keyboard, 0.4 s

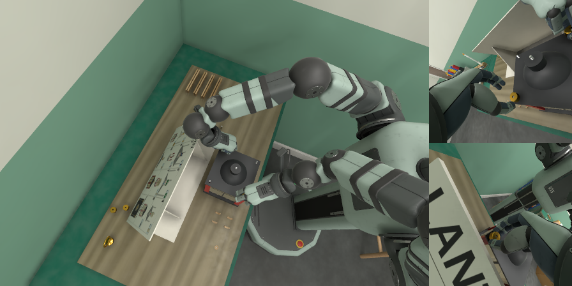R 89 685 267, -1 100 0, 100 1 -4, 14, tips 13 26 105, 20 53 106, 5 53 105, -9 36 46. L 158 657 105, -7 100 -2, 95 7 31, 39, tips 13 -14 104, 20 -66 105, 6 -66 105, -8 -34 55. Base. Camera 880, 8 92 38, 100 -8 0

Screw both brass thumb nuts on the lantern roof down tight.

R> x14 L> d1 f21 x12 thumb 0 -6 0 index 0 8 1 middle 0 7 0
